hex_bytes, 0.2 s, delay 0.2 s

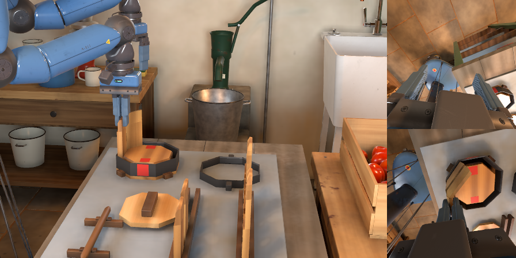R -174 468 1371, 0 100 0, 100 0 -9, 8. L -182 401 1707, 0 100 0, 75 0 -66, 94. Base. Camera 603, 0 34 94, 100 -1 0

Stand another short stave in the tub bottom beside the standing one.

8038027FE7F18037FF9E7800800800800800800000800800800
